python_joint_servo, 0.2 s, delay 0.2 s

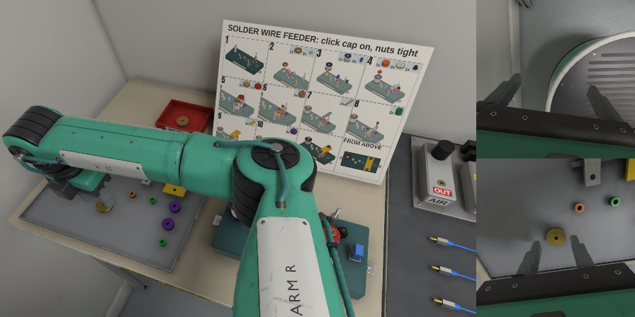R joints 75 -8 -91 82 -105 89 -85, 476 193 904, 0 0 -100, -10 -100 0, 49. L joints -32 8 -10 86 0 -43 1, 185 247 432, 16 -1 -99, -20 -98 -2, 110. Torso joints 666. Camera 262 -185 1434, 58 16 -80, 22 -97 -3
right.servo_j([1.311, -0.131, -1.584, 1.426, -1.832, 1.554, -1.480])
right.gripper.move(0.049)
left.servo_j([-0.562, 0.145, -0.174, 1.494, 0.002, -0.759, 0.022])
left.gripper.move(0.110)
torso.move(0.666)

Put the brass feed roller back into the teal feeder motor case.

right.servo_j([1.311, -0.124, -1.583, 1.434, -1.833, 1.552, -1.481])
